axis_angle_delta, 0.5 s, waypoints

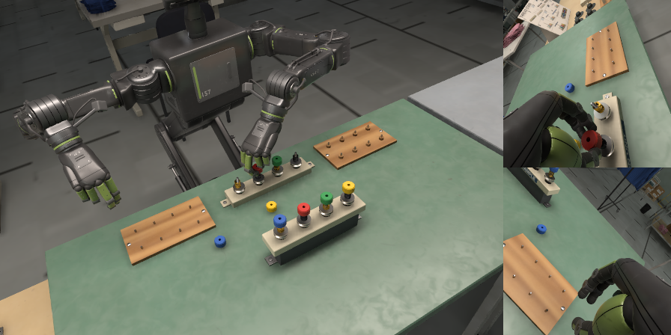R 401 -464 147, -1 0 -100, 99 15 -1, 25, tips 15 27 125, 23 66 125, 6 67 125, -10 41 66, -21 38 59. L 475 -103 82, 0 0 -100, -28 96 1, 19, tips 16 -30 123, 23 -64 126, 5 -63 125, -10 -43 56, -22 -42 51. Base. Camera 1113 -467 743, -65 35 -67, 55 83 -10

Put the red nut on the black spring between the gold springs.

right position: 0.0 0.0 0.0; thumb: 0.0 0.0 0.0; index: 0.0 0.0 0.0; middle: 0.0 0.1 0.0; ring: 0.0 0.0 0.0; little: 0.0 0.0 0.0
left position: 0.1 0.0 0.0; rotation: 0.00 0.00 -1.00 52.0; gripper: 0.4; thumb: 0.0 -1.2 -0.3; index: -0.1 0.9 -0.3; middle: 0.0 0.7 -0.3; ring: 0.0 0.0 0.0; little: 0.0 0.0 0.0
base: 0.0 0.0 0.0
